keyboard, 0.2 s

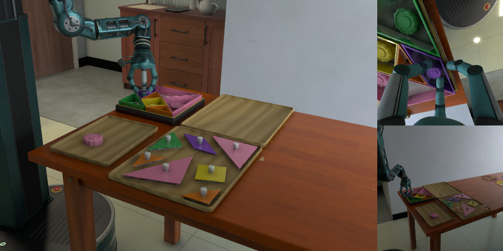R -155 487 1426, 0 100 0, -18 0 98, 37, tips 0 -28 153, 21 12 152, -24 14 153. Base. Camera 530, 1 40 92, 100 -4 0

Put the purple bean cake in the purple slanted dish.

> r10 z6 thumb 0 -1 0 index 1 1 0 middle -2 2 0
